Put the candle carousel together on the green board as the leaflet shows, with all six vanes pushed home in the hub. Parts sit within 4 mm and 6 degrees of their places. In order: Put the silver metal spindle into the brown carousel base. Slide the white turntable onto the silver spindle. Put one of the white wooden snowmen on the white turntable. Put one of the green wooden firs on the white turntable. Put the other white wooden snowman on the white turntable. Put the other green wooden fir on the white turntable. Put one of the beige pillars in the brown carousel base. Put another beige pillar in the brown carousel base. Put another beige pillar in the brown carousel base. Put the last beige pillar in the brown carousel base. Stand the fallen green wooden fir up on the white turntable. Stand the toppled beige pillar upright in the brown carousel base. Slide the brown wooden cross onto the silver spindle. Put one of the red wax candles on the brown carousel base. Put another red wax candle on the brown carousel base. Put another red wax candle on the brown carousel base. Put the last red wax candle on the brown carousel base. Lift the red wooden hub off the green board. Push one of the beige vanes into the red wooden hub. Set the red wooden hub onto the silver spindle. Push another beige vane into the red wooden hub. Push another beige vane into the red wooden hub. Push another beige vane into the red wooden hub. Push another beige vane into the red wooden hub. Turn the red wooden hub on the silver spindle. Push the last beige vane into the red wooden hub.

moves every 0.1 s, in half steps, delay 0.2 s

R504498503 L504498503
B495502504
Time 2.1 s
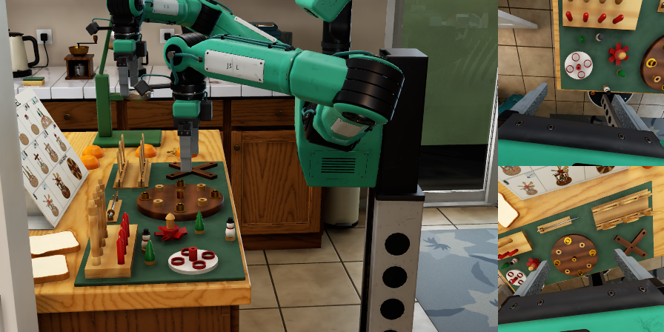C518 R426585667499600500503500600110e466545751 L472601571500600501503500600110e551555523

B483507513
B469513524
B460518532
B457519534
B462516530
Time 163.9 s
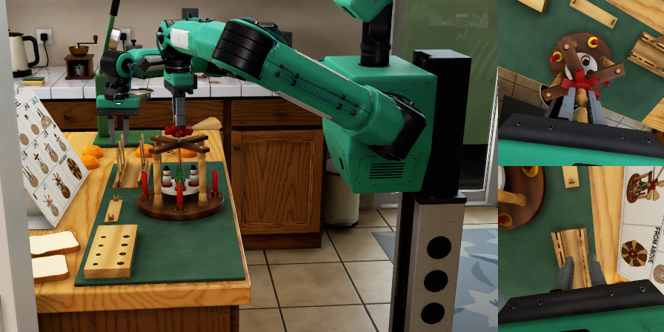C518 R412627691498600498401498487024e476578762 L458602653500600500466500594020e500545570

hold
hold
hold
R502520498
R502542498 L502498500
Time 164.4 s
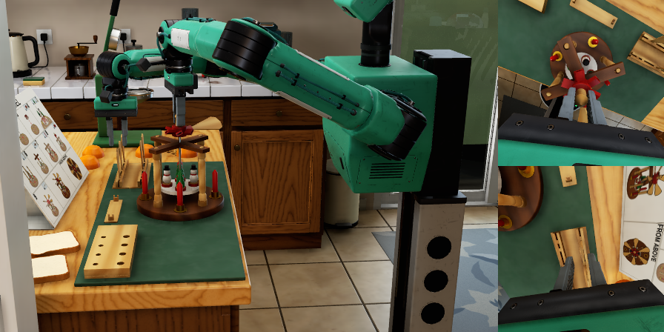C518 R411627691499600500401499489024e475578759 L458602653500600500466500594020e500545570

R502550500
R502544500
R502532500
R502518498500500500476
hold
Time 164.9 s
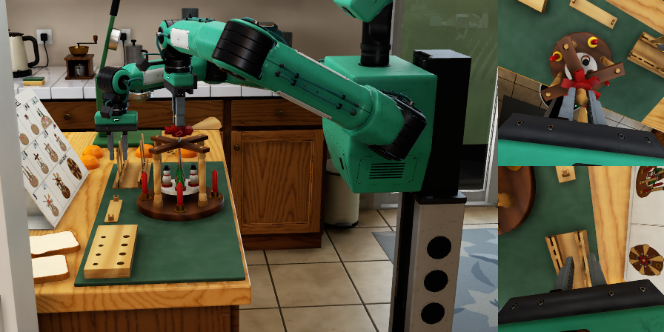C518 R411638691499600500401499489024e475583760 L458602653500600500466500594020e500545570

hold
hold
R502494500
R502472500
R504448498498498502500
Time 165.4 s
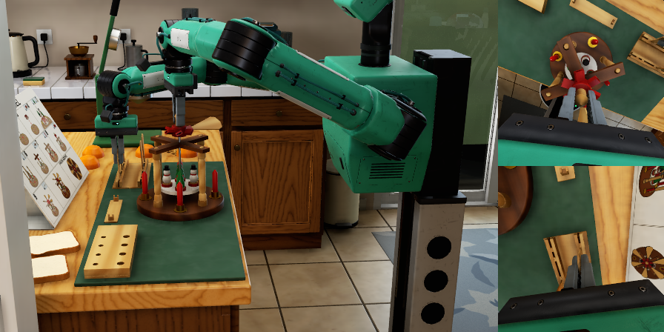C518 R411639690500600500401500489002e475584760 L458602653500600500466500594020e500545570

R515442493491486513500
R525450490484470525500
R533454489477458534500
R538456486472452539500
R540454482470448541500
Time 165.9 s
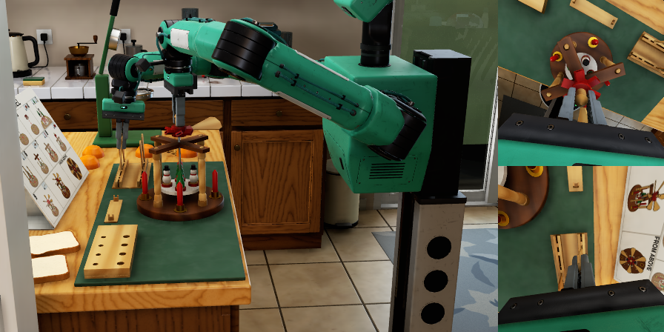C518 R414628689487599490404485475002e478580766 L458602653500600500466500594020e500545570

R542454480468448541500
R544456480468448541500
R544456482470446543500e548534565
R542458484470446543500e547536557 Le496508504
R540460486468448541500
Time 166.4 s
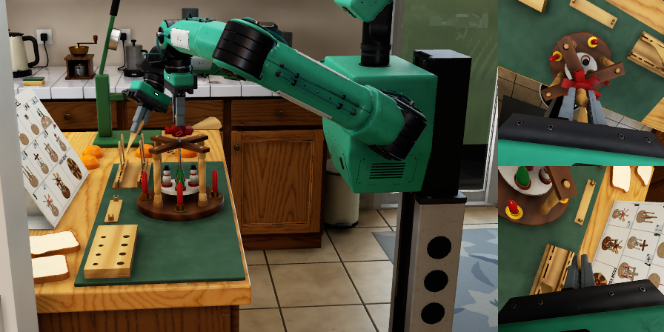C518 R426616684465580452440441446002e490586789 L458602653500600500466500594020e500545570

R535462487468448541500
R533468489470446543500
R531474493470446543500
R533480495468446541500
R545486496468446541500
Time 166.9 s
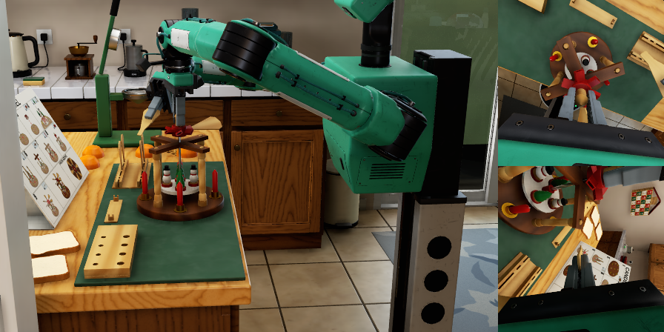C518 R436606682473548417498413450002e502597802 L458602653500600500466500594020e500546570

R563490494470448541500
R579494492472452537500
R583496490475460532500
R558500486484476519500
R522502482495490506500
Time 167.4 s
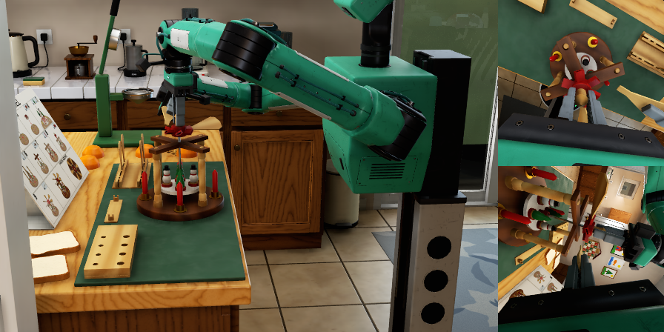C518 R451603681504518402547413486002e507618802 L458602653500600500466500594020e500546570

R506500484
hold
hold
hold
R504500496
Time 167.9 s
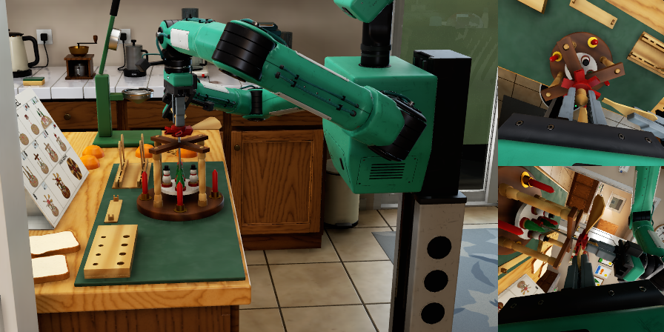C518 R456603678511514402552415493002e508623801 L458602653500600500466500594020e500546570

R503502490
R503502486
R503500486500502502500
R505500488
R505500488
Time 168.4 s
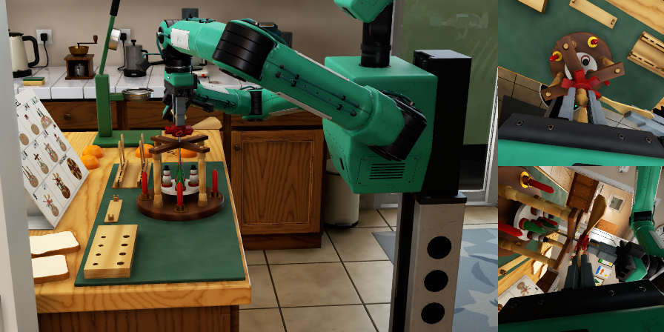C518 R456604677511514402552415493002e507623800 L458602653500600500466500594020e500546570

R503500486
R503500486
R503500486
R503500486
R503500486
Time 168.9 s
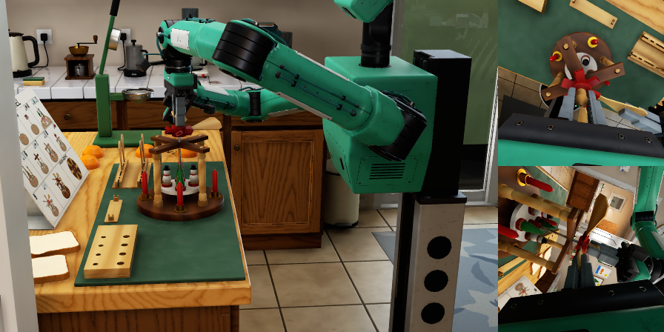C518 R456604674510514401553415493002e506624799 L458602653500600500466500594020e500546570

R503498490
R503498494500500500500
hold
hold
R504498496500500500517
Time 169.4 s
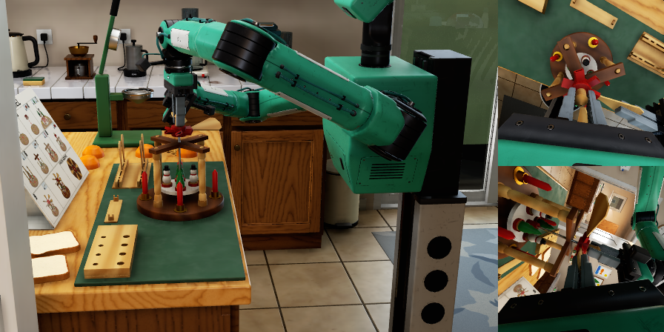C518 R457605672510514401553415493002e505624798 L458602653500600499466500594020e500546570

hold
hold
hold
R500496518
R494490560
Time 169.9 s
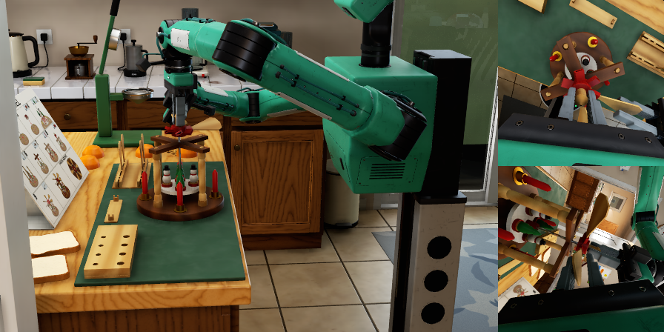C518 R457605672510514401553415493019e505624798 L458602653500600500466500594020e500546570

R488490579504506496505
R483498567509518487500
R476508542516530475500
R470516523523540466500
R466520517528546463500
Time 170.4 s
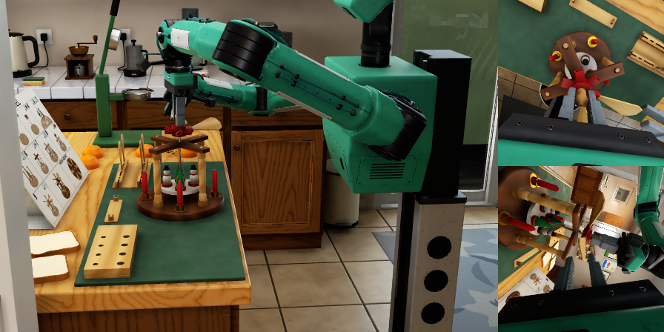C518 R453604687502518402545412484024e513620805 L458602654500600500466500594020e500546570

R464524519528548461500
R466524523528548461500 L502498498500506500500
R467524525528550461500 L502498498500520500500
R467524525528550461500 L502498498500538500500
R468524523528550459500 L504498498500554500500e492514499
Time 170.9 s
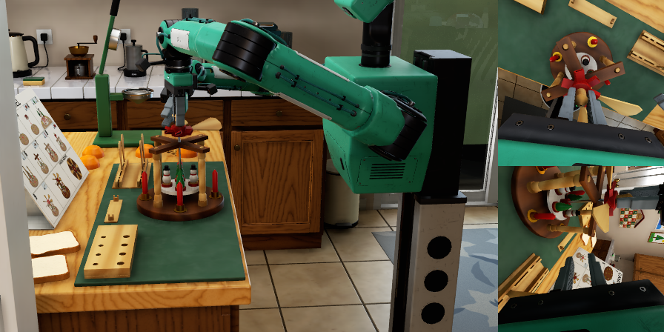C518 R443611693473547416499412452024e515604811 L458602653500600500469500595020e500546570

R469524525528550459500 L502498496500564500500
R471524525528548461500 L502498496500568500500
R473524526528548461500 L504498498498570498500
R475522526528550459500 L504498498498568500500e490516503
R477522526530550459500 L504500498500560500500
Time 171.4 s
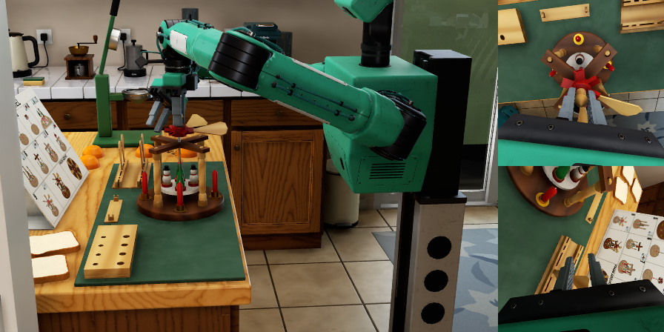C518 R434618700465577447444437445024e506594805 L458602653500600500524500597020e498550569

R480522524530548459500 L502498498500548500500
R482520522528548461500 L502498498500532500500
R484518523528546463500 L502498498500514500500
R486516521526542464500
R490510515521534472500
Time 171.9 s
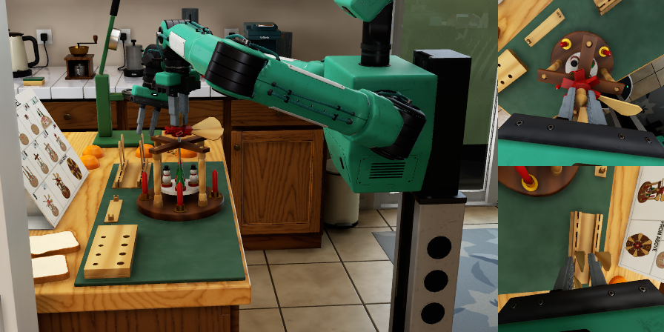C518 R427624708483597484407479470024e493586792 L458602653500600499564501577020e496554569

R495506510514522481500
hold
R502498500502502498500
hold
hold
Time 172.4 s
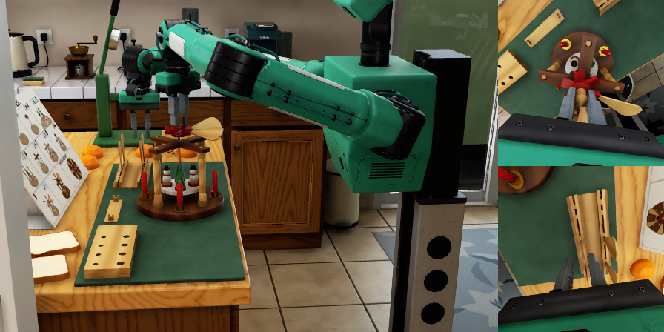C518 R424627711500600499401500489024e485584782 L458602653500600499564501577020e496554569

R502520498e498506498
R502544498500502500500e498512498
R502550500e498522500 Le500498504
R502544500e498524500
R504532498
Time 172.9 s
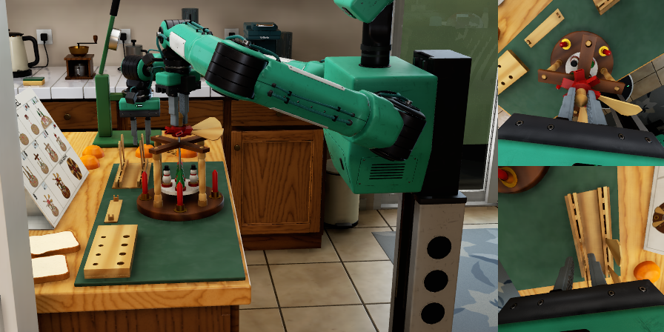C518 R424633711500600500400500490024e485584781 L458602653500600499564501577020e496554569

R504518498500500502476
R502506498
hold
hold
R502494498
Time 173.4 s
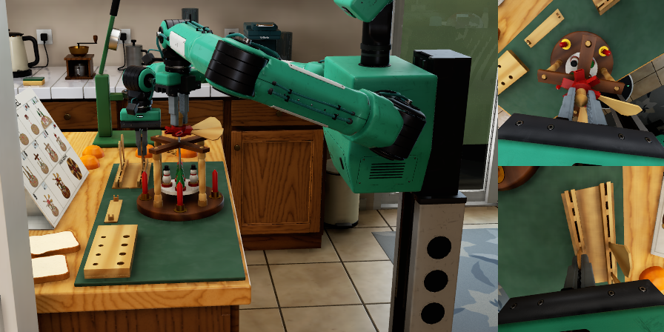C518 R424640711499600499400499491002e486588782 L458602653499600499564501577020e496553569

R502472496
R504450496498496502500
R511446489491484511500 L504498498
R522454482484470525500
R531462475477460534500
R535466469472452539500
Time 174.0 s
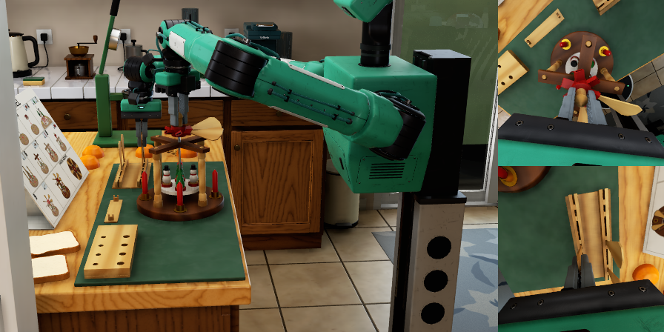C518 R425632710496600496401496485002e487586784 L458602653500600499564501577020e496554569

R535466467470448543500
R536466465470448543500
R536466463470446543500
R536468463470446541500
R536468463468448541500e547526537
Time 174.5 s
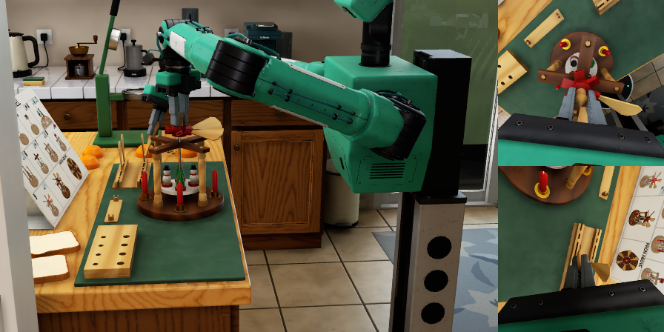C518 R434622702469588464426454452002e500590800 L458602653500600499564501577020e496554569

R536466463468448543500
R536466465470446543500
R534468465470446543500
R534468463468446541500
R534468465468448541500
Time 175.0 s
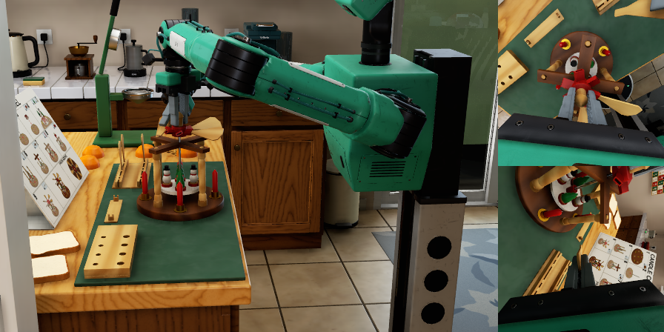C518 R444614693467559426480419445002e512598810 L458602653500600499564501577020e496553569

R536468465468448543500
R537470467470448541500
R533476469472450537500
R523484470475460532500
R515492471484476521500
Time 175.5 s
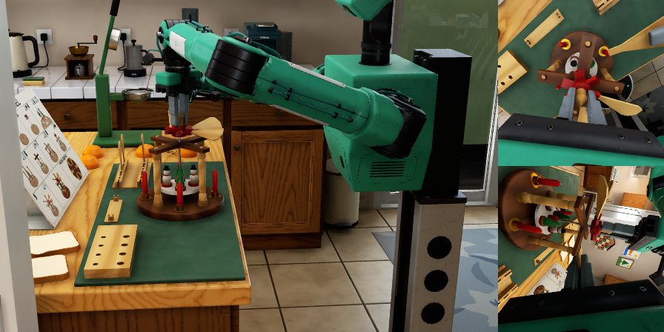C518 R453605684495525403536410475002e513613808 L458602653499600499564501577020e496553569

R508498477
hold
R505498494
hold
hold
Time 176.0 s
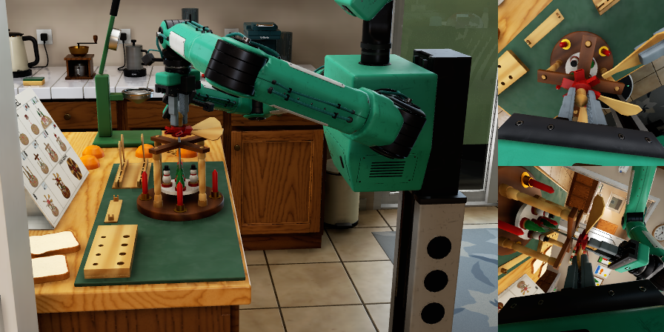C518 R456603678511514402553415494002e508622801 L458602653500600499564501577020e496553569

hold
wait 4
R503498494
R503498490500500502500
R503500486
R503500486500500502500
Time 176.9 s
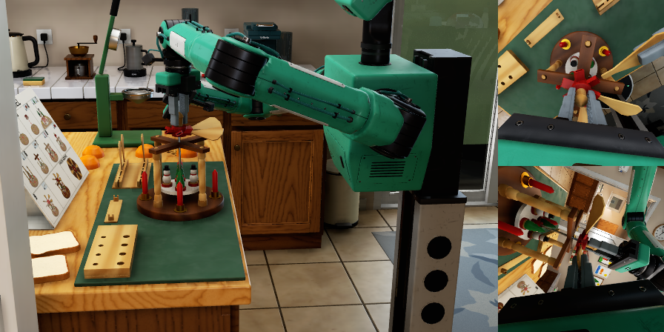C518 R456603678511514402552415494002e508622801 L458602653500600499564501577020e496553569

R503500486
R503500486502500502500
R503498486
R503498488
R503500486
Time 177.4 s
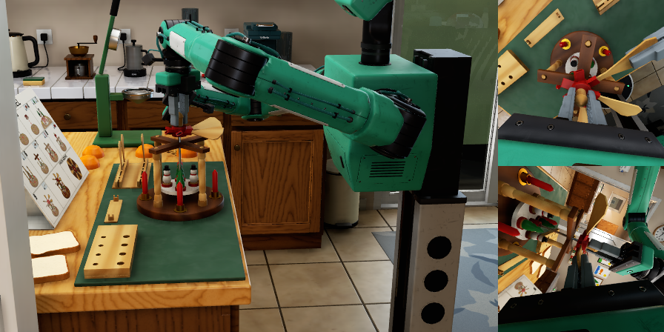C518 R456604675510514402554416493002e506622799 L458602653500600499564501577020e496553569

R505500486
R505500488
R503498492
R503498494
hold
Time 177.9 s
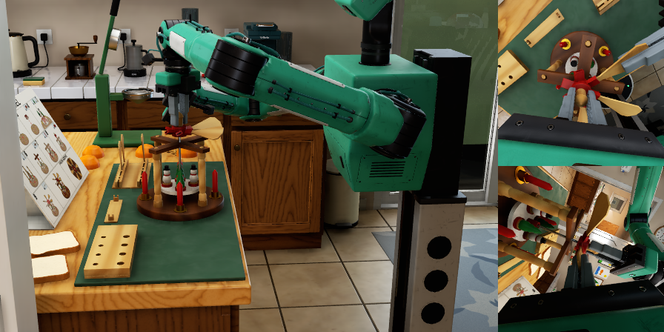C518 R456604672510515402554416493002e505623798 L458602653500600499564501577020e496553569

hold
R504498496500500500517
hold
hold
hold
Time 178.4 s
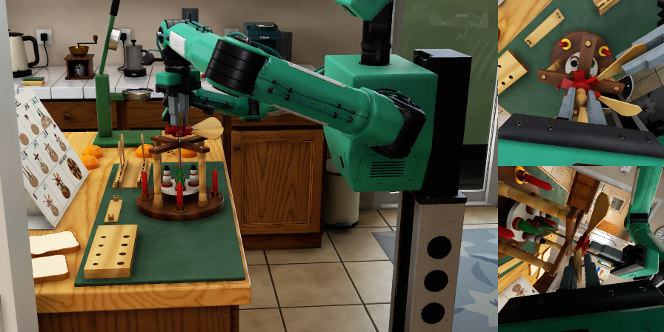C518 R457604672510515402554416493019e505623797 L458602653499600499564501577020e496553569

R500494522
R496490562
R480494578504506496505
R455508570509518487500
R437520548516530475500
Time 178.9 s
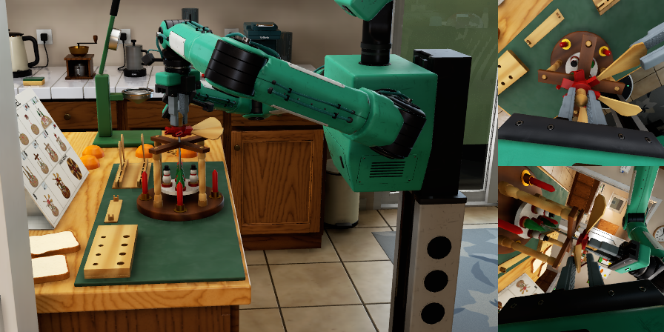C518 R455603680510515402554416492019e508622801 L458602653500600499564501577020e496553569

R431528529523540466500
R440526520528548463500
R450522519530550461500
R462518518528550461500 L504498498500508500500
R468518517528550461500 L504498498500522500500
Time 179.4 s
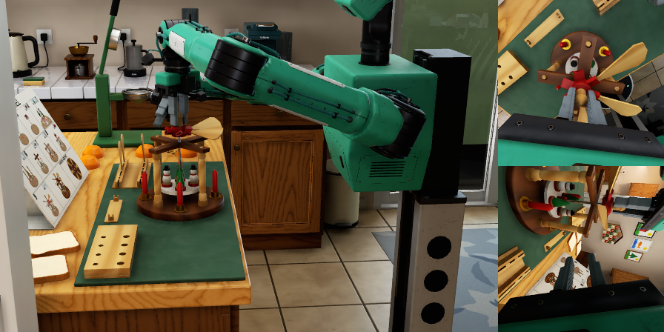C518 R438610691483535408521410462024e512611807 L458602653500600499564501577020e496553569

R472516515528550461500 L502498498500540500500
R475516514528552459500 L500498496500556500500
R476516516528550459500 L500498496500564498500
R478514518528550459500 L502500498498568498500
R478514518528550459500 L502498500498570500500e495514506
